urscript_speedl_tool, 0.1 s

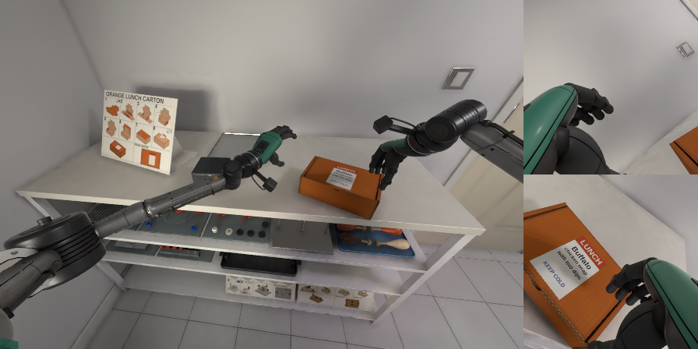R 319 325 414, -7 100 -3, 19 4 98, 61, tips 15 9 125, 21 85 126, 4 84 126, -12 84 122, -28 88 109. L 78 309 539, 57 53 63, -35 85 -41, 80, tips 15 1 124, 21 -94 125, 4 -94 125, -12 -94 122, -28 -96 107. Base. Head 9 33. Camera 1370, -1 60 80, 100 1 0

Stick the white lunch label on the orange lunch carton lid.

speedl(in_tool([-0.198, -0.078, -0.054, -0.37, -0.14, -0.31]), a=5) # right
rq_move(69) # right
set_thumb([0.000, 0.000, 0.000]) # right
set_index([0.000, 0.000, 0.000]) # right
set_middle([0.000, 0.000, 0.000]) # right
set_ring([0.000, 0.000, 0.000]) # right
set_little([0.000, 0.000, 0.000]) # right
speedl(in_tool([0.000, 0.000, 0.000, 0.00, 0.00, 0.00]), a=5) # left
rq_move(43) # left
set_thumb([0.000, 0.000, 0.000]) # left
set_index([0.000, 0.000, 0.000]) # left
set_middle([0.000, 0.000, 0.000]) # left
set_ring([0.000, 0.000, 0.000]) # left
set_little([0.000, 0.000, 0.000]) # left
set_base([0.000, 0.000, 0.00])
set_head([0.00, 0.00])
